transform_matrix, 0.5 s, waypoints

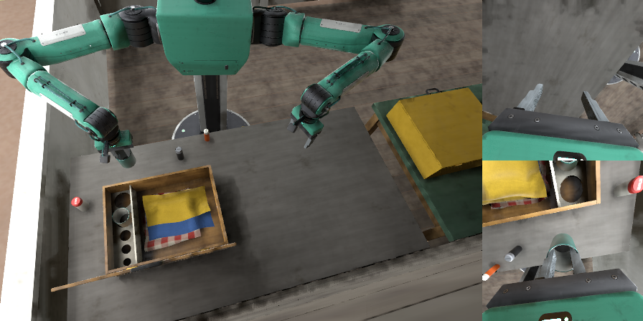R 479 -322 173, -1 0 -100, 17 -98 0, 28. L 465 326 246, -1 0 -100, -87 -49 0, 80. Base. Camera 990 27 1092, -45 8 -89, 7 100 6
right matrix: 0.985 0.173 -0.009 0.479 0.173 -0.985 -0.004 -0.322 -0.010 0.002 -1.000 0.173; gripper: 0.028
left matrix: 0.494 -0.869 -0.005 0.465 -0.869 -0.494 -0.001 0.326 -0.002 0.005 -1.000 0.246; gripper: 0.080
base: 0.000 0.000 0.000

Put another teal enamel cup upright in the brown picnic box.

right matrix: 0.985 0.174 -0.011 0.586 0.174 -0.985 0.001 -0.342 -0.011 -0.003 -1.000 0.185; gripper: 0.031
left matrix: 0.481 -0.877 -0.011 0.466 -0.877 -0.481 0.002 0.326 -0.007 0.009 -1.000 0.245
